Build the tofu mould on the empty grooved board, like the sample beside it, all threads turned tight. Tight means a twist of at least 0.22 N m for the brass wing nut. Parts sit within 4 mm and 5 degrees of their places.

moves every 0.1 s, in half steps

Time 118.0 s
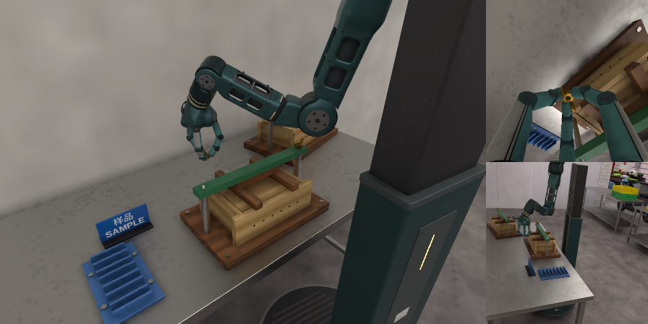C530 R472598438508600499582493443012t500487651i514508651m487507651e543564423

R506438379495466503500m513494493
R506442377495464503500m513494493
R507448375495462505500m513494493
R506456377497460506500m513494493
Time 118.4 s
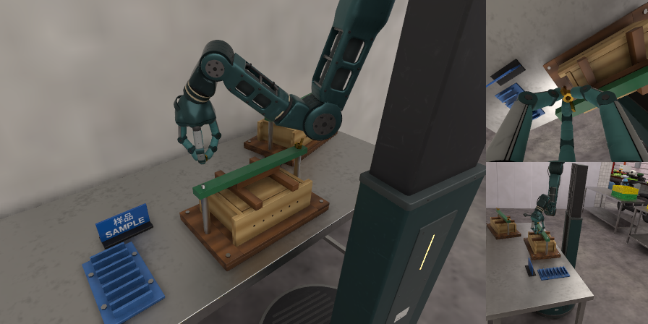C530 R474587413504600499594495466012t500487651i514508651m487507651e543564417

R507472386499460508500m513494493
R506490404501466508500m513495494
R504514438501478506500m513495494
R501528470m513495494
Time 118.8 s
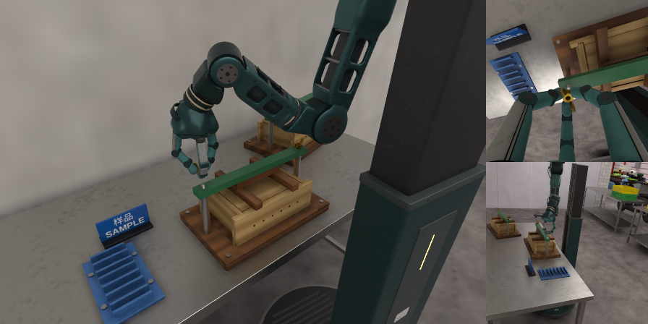C530 R475587396500600501599500486012t500487651i514508651m487507651e544564413

R499522492m513495493
R498508500498498500500m513495493
Rm513495493
Rm513495494
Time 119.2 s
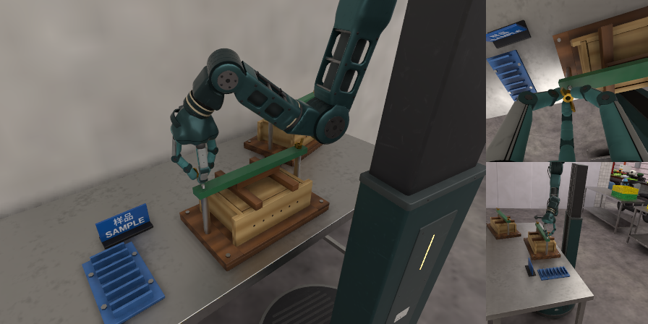C530 R474589395500600500599500487012t500487651i514508651m487507651e545564413

R502502500m513495494
R504506501498500498500m513495494
R506512503499500496500m514495493
R504514503m514495493
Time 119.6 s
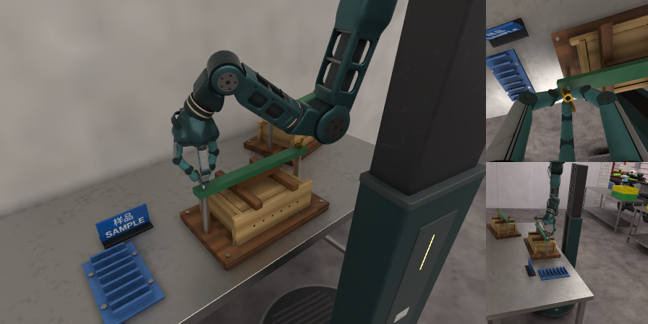C530 R475590396502600499599498487012t500487651i514508651m487507651e546564413

R502516502m514495493
R500514500m514495493
R500512500m514495493
R500508500m514495493
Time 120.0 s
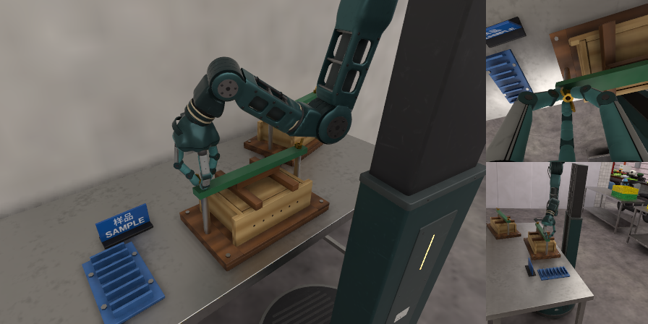C530 R475593396502600499599498487012t500487651i514508651m487507651e547565414

Rm514495493
Rm514496493
Rm514496493
Rm514496493
Rt501509496m514496493
Rt500507497i488493493m511497495
R502500500t500502499i496498498m504499499
R502498498t500499500i501500500m499500500
R499496496t500499500m499501500
R495492491502500502500t500499500i501501500m498501500
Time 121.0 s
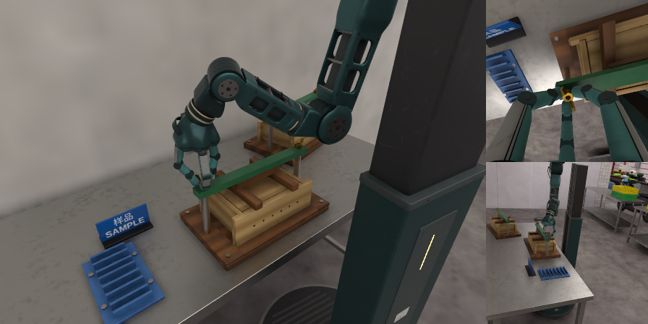C530 R475593395502600499599498487016t500485652i516509652m486508651e547565414

R492490487t500498500i501501500m498501500
R490490484t500493500i503502499m495503500
R493492479500500502500t500487501i508505499m489506501
R498494473t500482501i512507498m485509501
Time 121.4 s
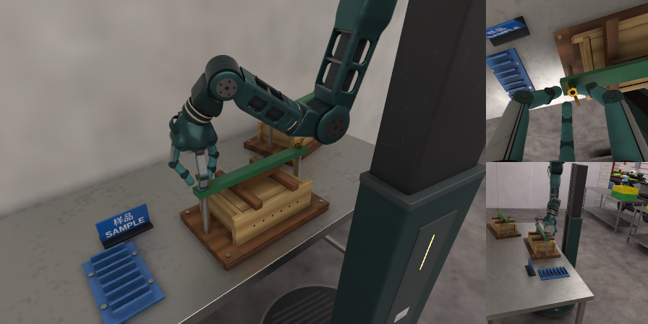C530 R474591393500600500599500487031t500479652i525514653m482511651e545564412

R500498465t500480501i516509497m482510501
R498500461t500481500i520512497m482510500
R491500458t500482500i515509500m484510500
R483500459i507504501
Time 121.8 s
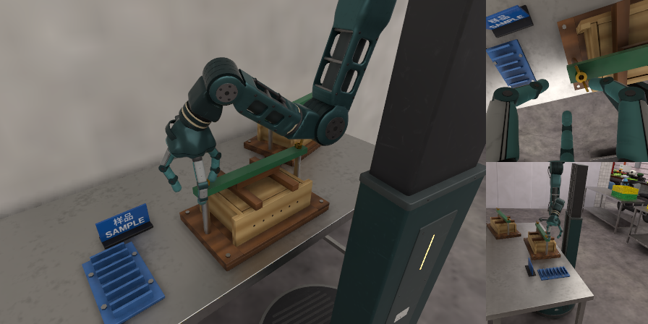C530 R474591386500600500599500487072t500458653i541524651m464521652e543563409

R471500469
R461500481i497498501
R458500499i495497501
R461500516i494496501
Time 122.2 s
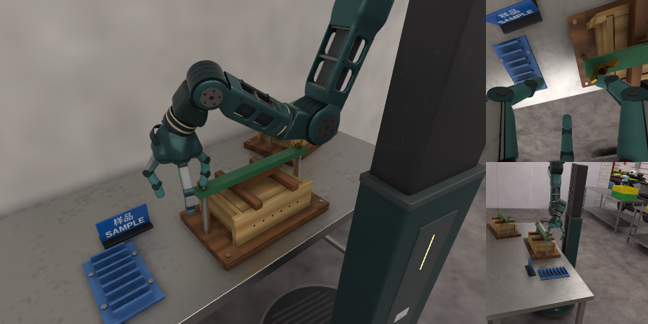C530 R467591381500600500599500487089t500449653i548528652m456526652e537561406

R472500534i494496501
R485500544i494496500
R507502546
R526504541
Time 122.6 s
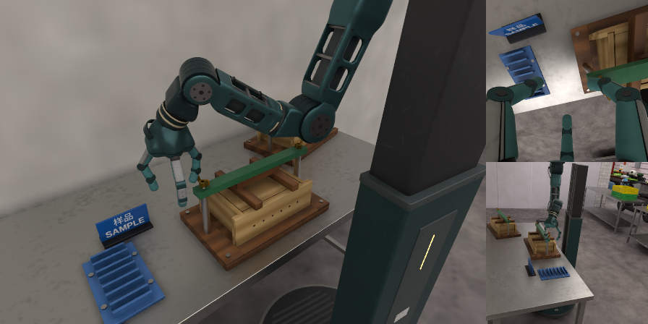C530 R464591388500600500599500486082t500449653i539522652m455526652e536561408

R543504523i504502500
R550502504i506503500
R544504479i507504500
R529504462i507504500
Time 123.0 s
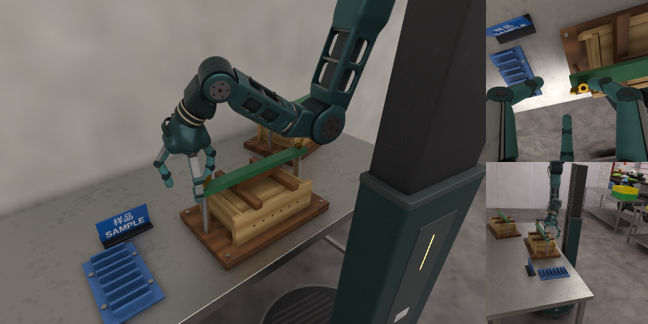C530 R472591389500600500599500487084t500449653i542524652m455526652e543563411

R506504452i505503500
R485502455
R465500470
R455500488i496498501
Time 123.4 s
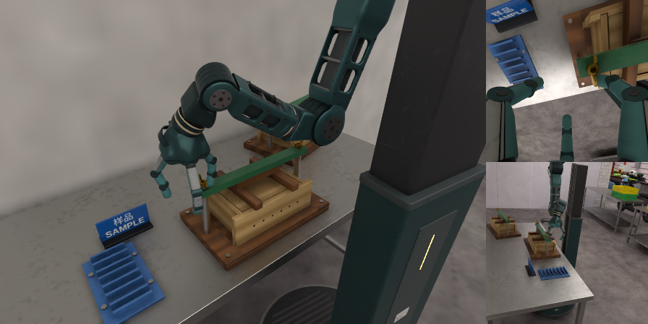C530 R470592381500600500599500487091t500449653i551529652m455526652e540562407

R456500511i494497501
R460500532i494496501
R476502549i495497500
R497500552
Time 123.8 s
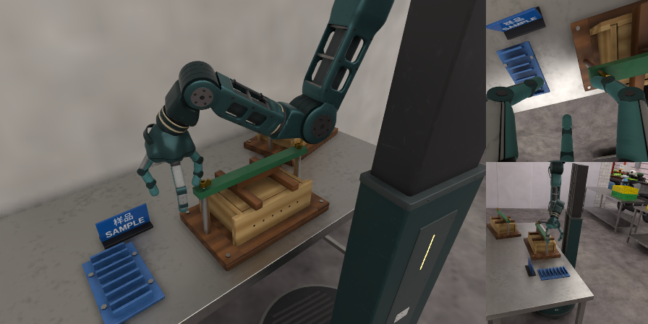C530 R464592385500600500599500486085t500449653i543525653m455526652e536561407

R521502544
R542502529
R550502504i504502500
R546500481i505503500
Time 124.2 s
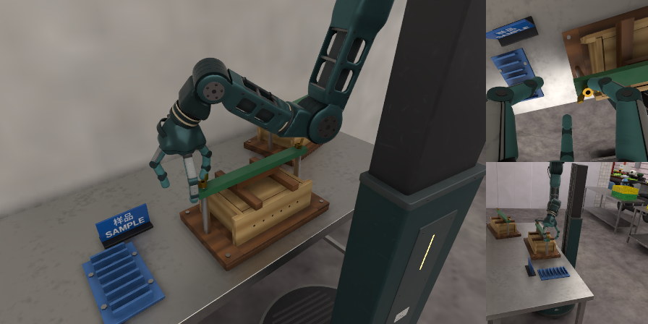C530 R469592391500600500599500487083t500449653i541523652m455526652e542563411

R529500462i505503500
R508500453i504502500
R483502457
R467502466
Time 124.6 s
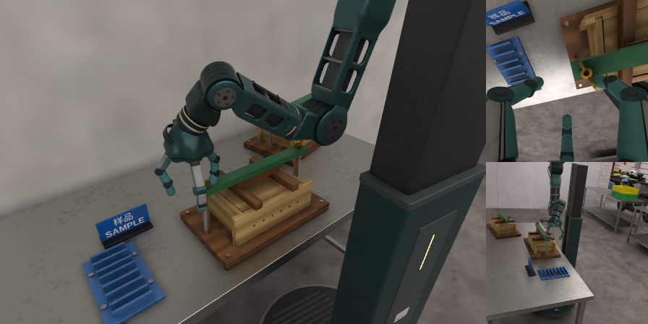C530 R472592383500600500599500487090t500449653i549528652m455526652e542563408

R458500487i497498500
R454498507i495497500
R461500528i494496500
R472500548
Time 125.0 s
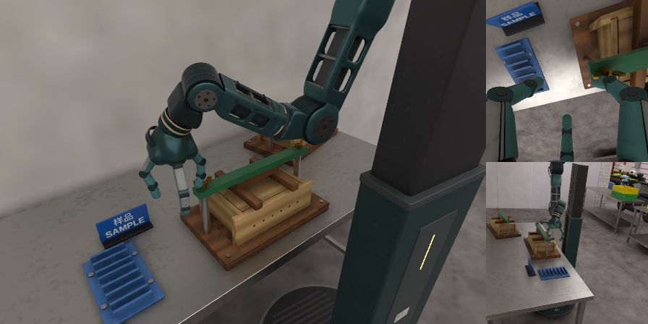C530 R465592382500600500599500486088t500449653i546527652m455526652e536561406

R495502552i497498500
R516502547
R540504529
R549502508i504502501
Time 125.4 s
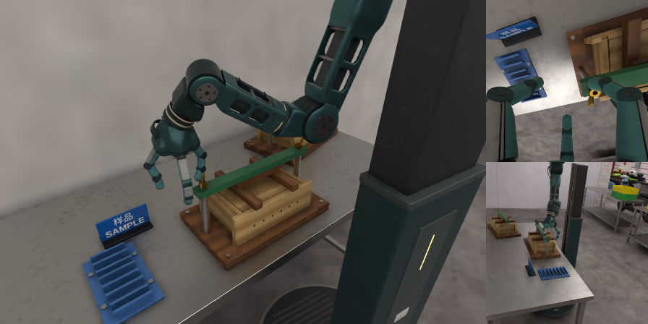C530 R467592391500600500599500487083t500449653i541523652m455526652e540563410

R545500483i504503501
R532500465i505503500
R513500458
R494502461
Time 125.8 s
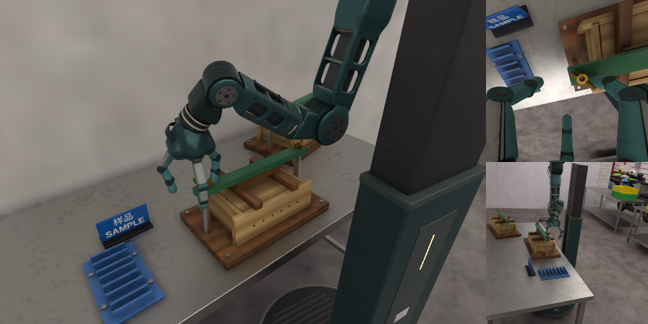C530 R473592386500600500599500487088t500449653i547527653m455526652e544564410

R485500471
R481498481i497498500
R488500490
Ri495497500
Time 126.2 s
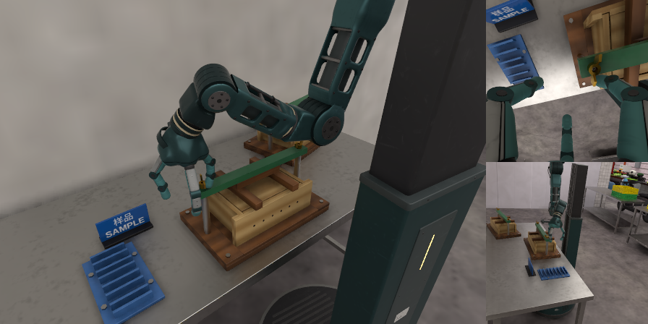C530 R471592381500600500599500487090t500449653i549528652m455526652e541562407

Ri494496500
Ri493496500
Ri492496500
Ri492496500
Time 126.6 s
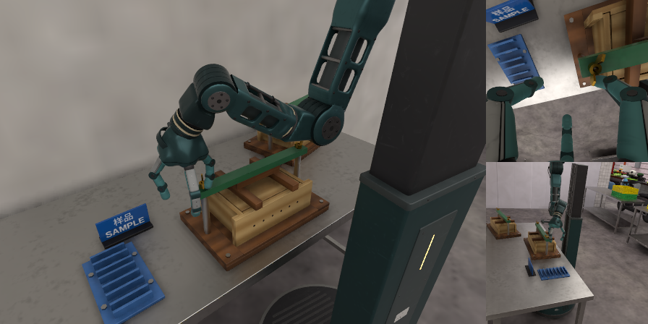C530 R470592381500600500599500487088t500449653i547527652m455526652e541562407

Ri493496500
hold
Ri494497500
hold
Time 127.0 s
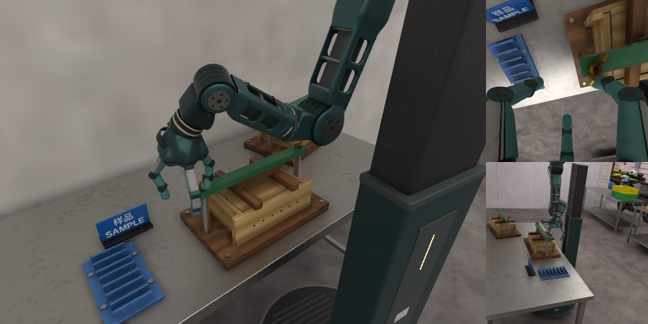C530 R470592381500600500599500487086t500449653i544525653m455526652e541562407

hold
hold
Ri497498499
hold
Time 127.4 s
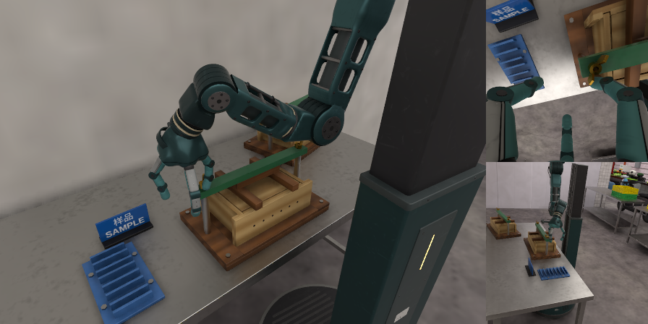C530 R470592381500600500599500487085t500449653i543525653m455526652e541562407

R490500498i498499499
R480500497
R469500503
R465500512i498499500
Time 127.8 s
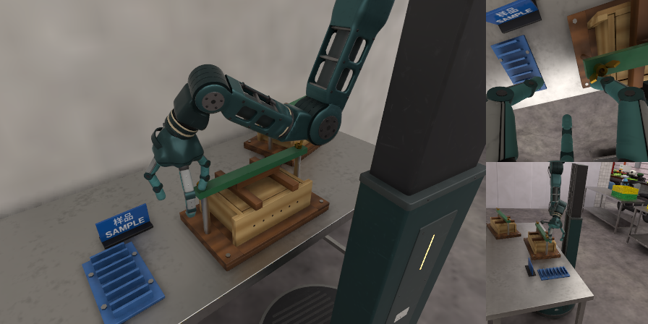C530 R467592381500600500599500487085t500449653i543525652m455526652e538561407

R469500527
R481500539i499499500
R499500544
R519502542i503502500
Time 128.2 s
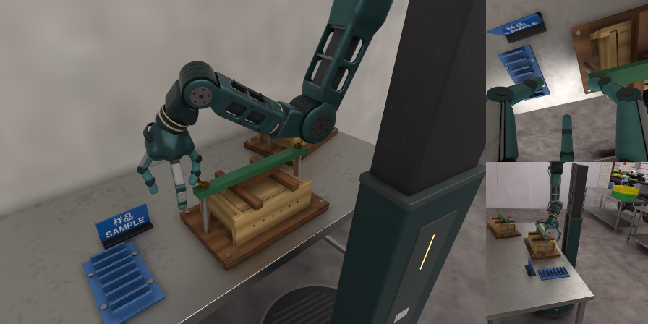C530 R463592386500600500599500486083t500449653i540523652m455526652e536561408

R536504528i505503501
R547502512i506504501
R544502491i507504501
R537502474
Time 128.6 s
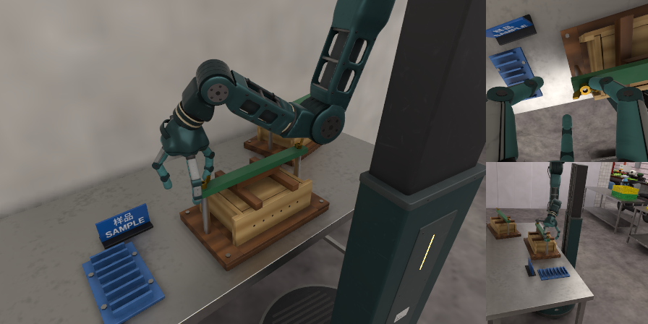C530 R471592390500600500599500487085t500449653i543525653m455526652e543563411

R519500461i504503500
R499500455
R478500460
R466500470i498499500
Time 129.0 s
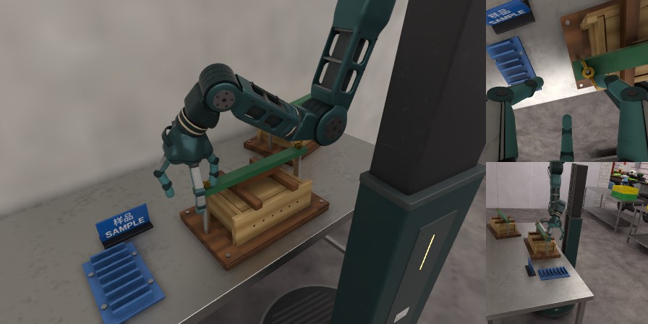C530 R472593382500600500599500487091t500449653i550529653m455526652e542563408

R459500491i495497500
R456500509i493496500
R464500531i493496500
R476500547
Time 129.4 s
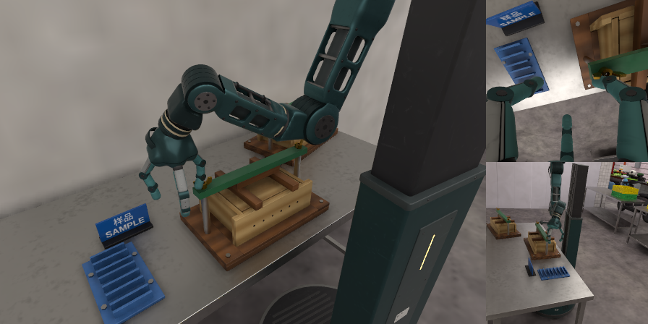C530 R465593382500600500599500486088t500449653i546527652m455526652e536561407

R496500548i496498500
R515502543
R534504528i502501500
R541502511i504502500
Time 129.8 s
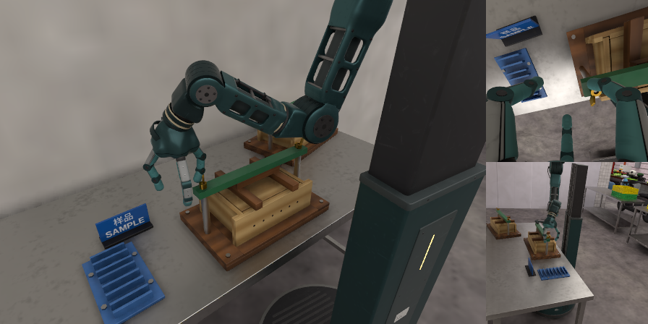C530 R466593390500600500599500487083t500449653i540523652m455526652e540562410

R537502494i505503500
R530500481i506503500
R519500471
R508500467i504502500
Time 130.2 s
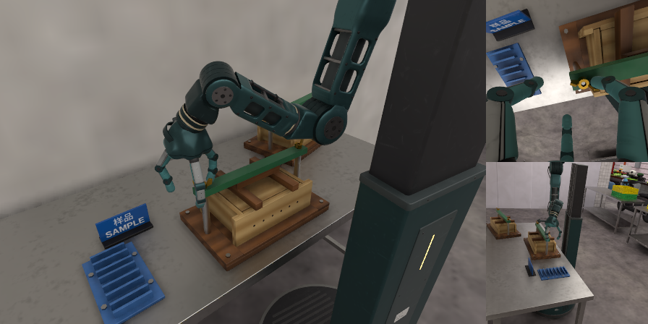C530 R472593387500600500599500487087t500449653i546527652m455526652e544564410

R499500469
R496500475i499499500
R496500485i497498500
R497500493i495497500
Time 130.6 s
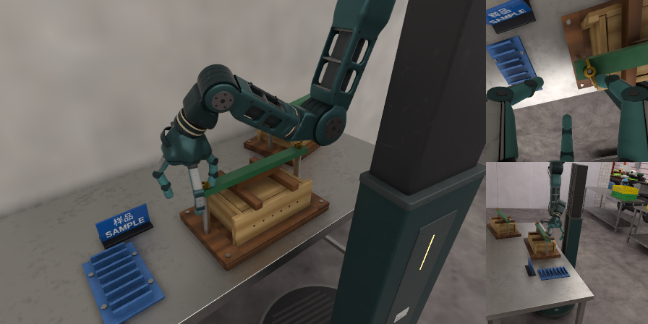C530 R472593383500600500599500487091t500449653i550529652m455526652e542563408

Ri494496501
Ri493496501
Ri492495500
R498500498i492495500
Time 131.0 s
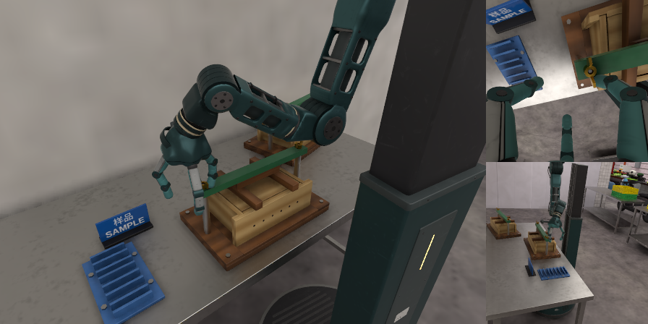C530 R472593383500600500599500487089t500449653i548528653m455526652e542563408

R491500490i492495500
R482500485i492495500
R476500486i491495499
R475498492
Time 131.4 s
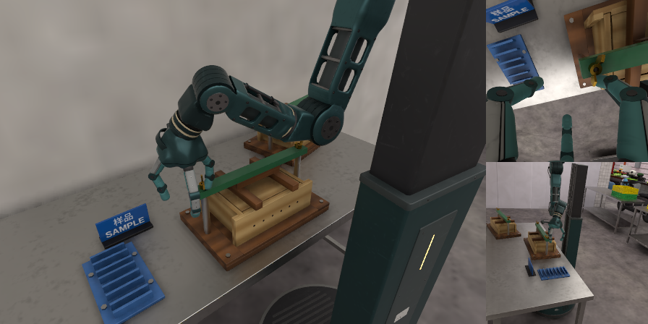C530 R470593381501600500599500487090t500449653i549528653m455526652e540562407

R476498496i488493499
R476498500i486492499
R477498502i484491499
R477498504i483490499
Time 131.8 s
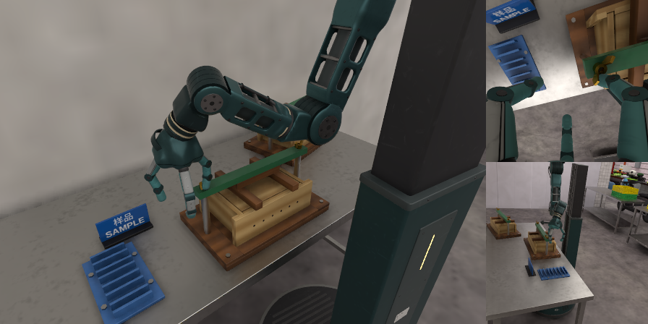C530 R468593381501600500599499485091t500449653i551530652m455526652e538561406

Ri482489499
Ri481489498
Ri479488498
Ri478487498
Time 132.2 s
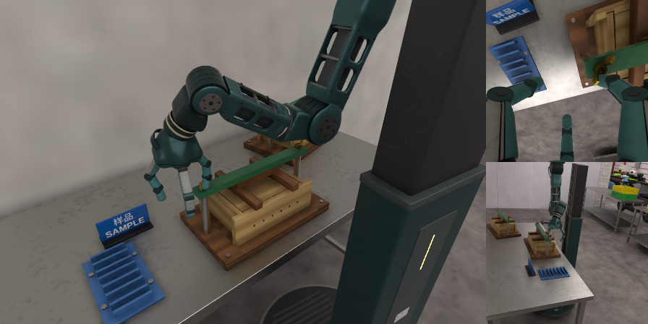C530 R468593381501600500599499484091t500449653i551529652m455526652e538561406

Ri477487497
R479498505i477487497
R474498508i476486497
R470498509i476486497
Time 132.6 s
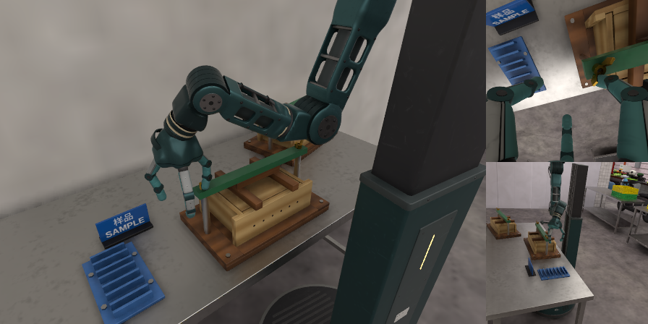C530 R468593381502600500599498484089t500449653i549528652m455526652e538561406

R470498511i476486496
R468498511i475486496
R468498511
Ri475486496
